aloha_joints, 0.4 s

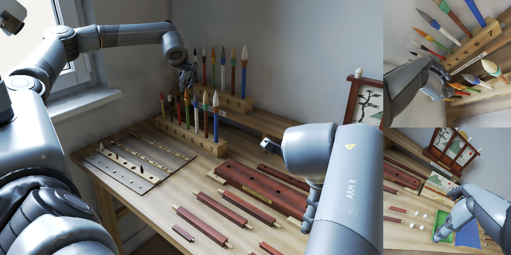R joints 40 93 -31 112 -103 63 -144, 539 -279 262, 0 0 -100, 100 0 0, 96, tips 17 -13 122, 29 106 123, 6 107 125, -18 107 121. L joints 80 84 -81 76 -113 65 -137, 644 479 244, -10 23 -97, -87 -50 -3, 20, tips 16 -28 123, 25 -65 125, 6 -65 124, -13 -40 67. Torso joints 649. Base. Camera 113 -542 711, 41 77 -49, 87 -49 -5
[1.403, 1.459, -1.418, 1.322, -1.980, 1.143, -2.394, 0.21, 0.016, -0.028, 0.123, 0.025, -0.065, 0.125, 0.006, -0.065, 0.124, -0.013, -0.040, 0.067, 0.696, 1.617, -0.543, 1.954, -1.795, 1.103, -2.510, 1.00, 0.017, -0.013, 0.122, 0.029, 0.106, 0.123, 0.006, 0.107, 0.125, -0.018, 0.107, 0.121, 0.649, 0.000, 0.000, 0.000]

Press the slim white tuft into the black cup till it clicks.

[1.394, 1.670, -1.400, 1.546, -1.961, 1.178, -2.381, 0.00, 0.018, -0.040, 0.120, 0.025, -0.059, 0.124, 0.006, -0.060, 0.123, -0.013, -0.040, 0.066, 0.698, 1.615, -0.543, 1.954, -1.796, 1.105, -2.509, 1.00, 0.017, -0.013, 0.122, 0.029, 0.106, 0.124, 0.006, 0.107, 0.125, -0.018, 0.107, 0.121, 0.649, 0.000, 0.000, 0.000]
